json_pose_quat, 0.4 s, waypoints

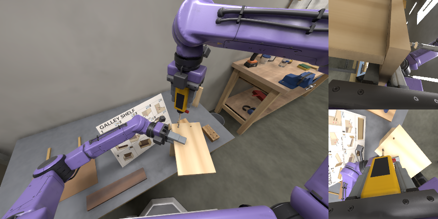R 413 -89 491, 0 -1 -100, -59 -81 1, 46. L 346 -98 316, -48 -88 0, -1 0 100, 19. Base. Camera 129 -6 761, 67 -5 -74, -8 -100 0
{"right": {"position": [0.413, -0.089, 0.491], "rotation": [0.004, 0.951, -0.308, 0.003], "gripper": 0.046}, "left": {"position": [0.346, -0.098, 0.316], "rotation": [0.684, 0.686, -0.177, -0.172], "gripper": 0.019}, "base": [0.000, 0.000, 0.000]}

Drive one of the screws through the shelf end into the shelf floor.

{"right": {"position": [0.414, -0.089, 0.487], "gripper": 0.036}, "left": {"rotation": [0.685, 0.686, -0.174, -0.177], "gripper": 0.000}}
